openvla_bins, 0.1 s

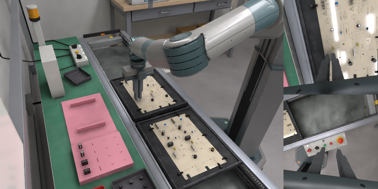R 49 -500 1249, -1 79 62, 4 -61 79, 36. L -18 9 1045, -1 78 62, 91 -25 34, 7. Base. Camera 662, 1 -79 -62

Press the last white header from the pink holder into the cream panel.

128 128 128 128 128 128 72 128 129 129 128 128 128 0 128 128 128
